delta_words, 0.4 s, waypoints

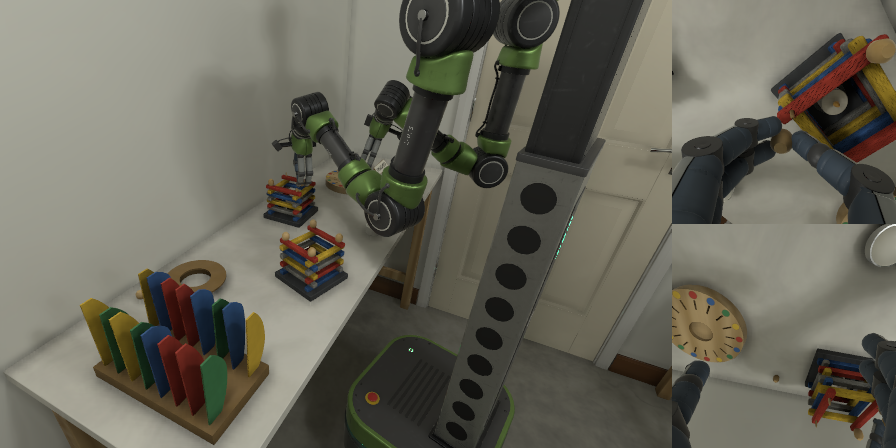R 119 408 1144, -24 95 19, -19 14 -97, 125, tips 0 -72 145, 12 71 146, -12 70 146. L -80 450 1035, 0 100 1, -36 -1 93, 9, tips 0 14 145, 12 -11 146, -12 -13 147. Base. Camera 1381, 3 50 87, 100 -5 0

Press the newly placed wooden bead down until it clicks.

R left 1 tipaway 0t500500500i500500500m500500500 L left 10 down 2 away 2 tipaway 0 close 9t500497499i500501500m500503499
